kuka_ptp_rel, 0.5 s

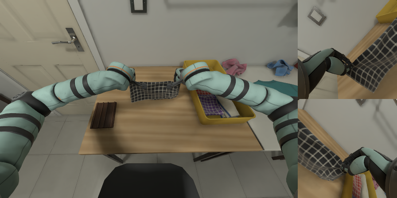R joints 63 52 -51 122 65 -108 107, 523 -137 167, 19 0 -98, 98 -1 19, 0, tips 15 35 103, 19 47 106, 6 45 105. L joints 67 42 -54 118 65 -114 112, 524 79 166, 19 0 -98, -98 1 -19, 0, tips 14 -40 102, 18 -49 105, 3 -44 103. Torso joints 234. Base. Head 0 46. Camera 144 0 549, 59 0 -81, 0 -100 0

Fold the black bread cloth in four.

R: PTP_REL {A1 1.58, A2 -2.07, A3 0.52, A4 -8.08, A5 -3.52, A6 6.31, A7 -6.98}
L: PTP_REL {A1 1.62, A2 -1.38, A3 0.58, A4 -7.93, A5 -4.04, A6 7.26, A7 -7.37}
